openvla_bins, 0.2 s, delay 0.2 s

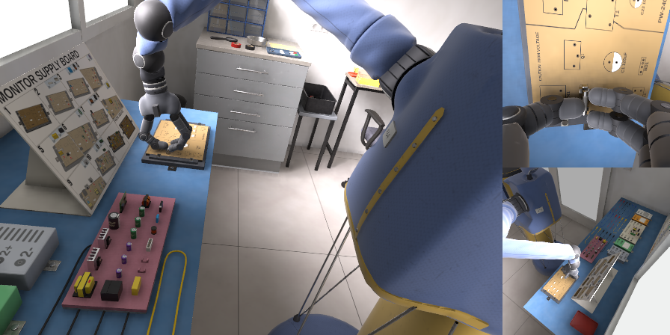R -242 -56 941, 6 84 54, 100 -7 0, 3, tips 0 -13 158, 15 12 159, -15 12 159. Camera 531, 17 -83 -53

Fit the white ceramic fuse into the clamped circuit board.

128 128 128 128 128 128 6 128 128 128 128 128 128 128 129 129
